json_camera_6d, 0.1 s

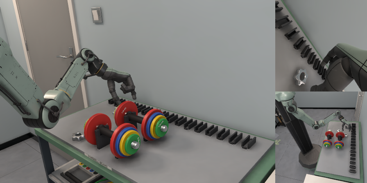R -50 35 1233, 40 91 -3, 75 -31 58, 43, tips 20 13 149, 19 99 150, 8 52 89, -13 48 79. Base. Camera 554, -8 -94 -33
{"arm": {"position": [-0.050, 0.035, 1.233], "rotation": [-0.521, 0.260, 0.813, 0.752, -0.311, 0.581], "gripper": 0.043, "thumb": [0.020, 0.013, 0.149], "index": [0.019, 0.099, 0.150], "middle": [0.008, 0.052, 0.089], "ring": [-0.013, 0.048, 0.079]}, "base": [0.000, 0.000, 0.000]}

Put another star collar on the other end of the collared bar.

{"arm": {"position": [-0.048, 0.062, 1.242], "rotation": [-0.548, 0.200, 0.812, 0.755, -0.301, 0.583], "gripper": 0.044, "thumb": [0.020, 0.013, 0.149], "index": [0.020, 0.099, 0.150], "middle": [0.008, 0.052, 0.089], "ring": [-0.013, 0.048, 0.079]}, "base": [0.000, 0.000, 0.000]}
